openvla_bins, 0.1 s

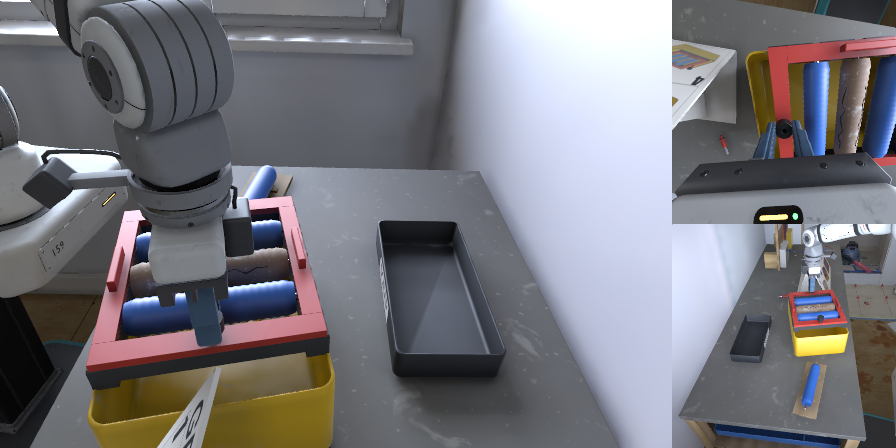R -113 83 422, -3 81 59, -22 -58 78, 22. Camera 482, 3 -82 -58

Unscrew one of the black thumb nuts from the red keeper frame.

128 128 128 129 95 103 0
